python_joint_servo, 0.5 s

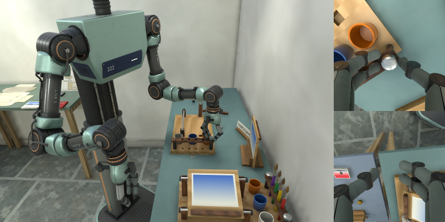R joints -2 26 118 28 -107 -104, 414 -320 192, 11 2 -99, -45 89 -3, 29, tips 0 -24 146, 12 23 146, -12 23 146. L joints 3 -2 99 -2 -102 169, 434 228 99, 0 0 -100, 98 -18 0, 27, tips 0 22 145, 12 -21 146, -12 -21 146. Torso joints 865. Base. Camera 832 -629 767, -54 69 -48, 81 59 -6
right.servo_j([-0.035, 0.453, 2.065, 0.488, -1.863, -1.813])
right.gripper.move(0.029)
right.move_thumb(0.000, -0.024, 0.146)
right.move_index(0.012, 0.023, 0.146)
right.move_middle(-0.012, 0.023, 0.146)
left.servo_j([0.058, -0.030, 1.728, -0.030, -1.788, 2.957])
left.gripper.move(0.027)
left.move_thumb(0.000, 0.022, 0.145)
left.move_index(0.012, -0.021, 0.146)
left.move_middle(-0.012, -0.021, 0.146)
torso.move(0.865)
base.move(0.000, 0.000, 0.000)

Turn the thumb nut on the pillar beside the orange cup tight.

right.servo_j([-0.038, 0.456, 2.068, 0.490, -1.862, -1.811])
right.move_thumb(0.000, -0.024, 0.145)
left.servo_j([0.054, -0.035, 1.734, -0.038, -1.791, 2.764])
left.gripper.move(0.000)
left.move_thumb(0.000, -0.007, 0.132)
left.move_index(0.012, 0.002, 0.137)
left.move_middle(-0.012, 0.002, 0.137)
